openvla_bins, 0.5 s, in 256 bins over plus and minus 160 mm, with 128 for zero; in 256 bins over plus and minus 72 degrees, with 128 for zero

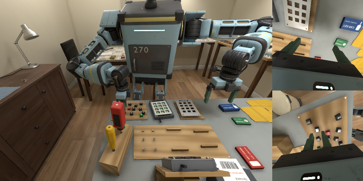R -68 95 713, 4 85 53, 11 -53 84, 26. L 410 49 617, 2 85 52, 100 -2 -1, 110. Base. Camera 510, -3 -85 -53

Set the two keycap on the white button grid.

126 138 135 128 128 128 61 128 128 128 128 128 128 255 128 128 128
